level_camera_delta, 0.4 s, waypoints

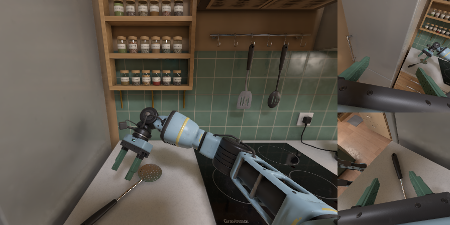R -159 339 412, -43 71 -56, -77 4 64, 70. L -320 29 -200, -33 29 90, 94 2 34, 110. Head -45 17. Camera 457, 0 30 95, 100 0 0

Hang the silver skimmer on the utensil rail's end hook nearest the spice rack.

R498521508501493503500 L500500500
